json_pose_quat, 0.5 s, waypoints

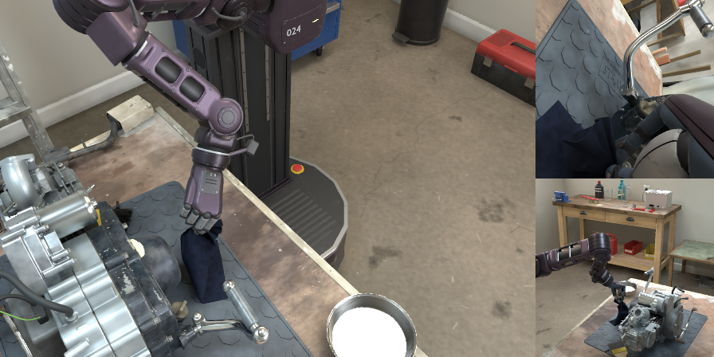R 333 -439 129, -21 -38 -90, 87 -49 1, 0, tips 13 32 103, 14 45 104, 5 37 53, -9 36 47, -18 35 43. Camera 843 -685 851, -53 42 -74, 63 77 -1
{"arm": {"position": [0.333, -0.439, 0.129], "rotation": [0.114, 0.843, 0.491, -0.190], "gripper": 0.000, "thumb": [0.013, 0.032, 0.103], "index": [0.014, 0.045, 0.104], "middle": [0.005, 0.037, 0.053], "ring": [-0.009, 0.036, 0.047], "little": [-0.018, 0.035, 0.043]}}

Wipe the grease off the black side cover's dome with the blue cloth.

{"arm": {"position": [0.324, -0.439, 0.226], "rotation": [0.117, 0.842, 0.487, -0.200], "thumb": [0.014, 0.035, 0.102], "index": [0.015, 0.042, 0.103], "middle": [0.005, 0.037, 0.054], "ring": [-0.009, 0.036, 0.048], "little": [-0.018, 0.035, 0.044]}}
